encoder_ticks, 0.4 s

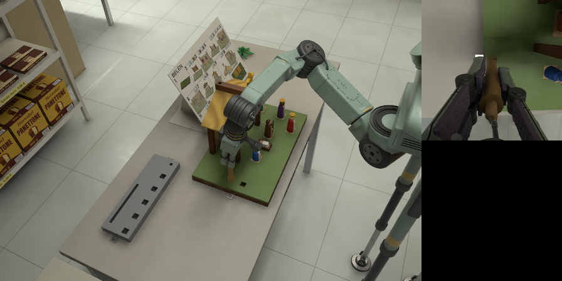R joints 29 112 -75 108 -75 97 -99, 650 210 179, 18 -5 -98, 1 -100 5, 15. Torso joints 603. Base. Camera 289 904 1142, 35 -57 -74, -89 -46 -7
2376,3328,1190,3274,1194,3156,920,15,603,0,0,2048

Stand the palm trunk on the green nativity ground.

2454,3298,1223,3385,1204,3125,960,0,603,0,0,2048
